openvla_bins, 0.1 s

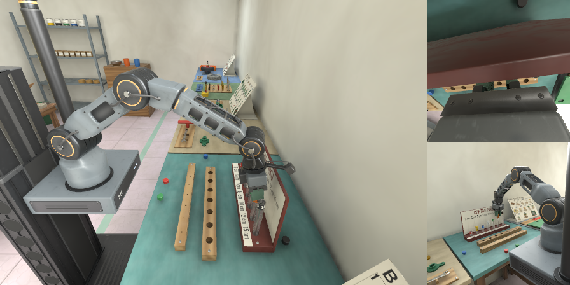R 136 160 643, 17 86 49, 0 49 -87, 23. Base. Camera 1388, 2 -87 -50

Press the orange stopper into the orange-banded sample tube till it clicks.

128 127 128 128 128 128 96 128 128 128
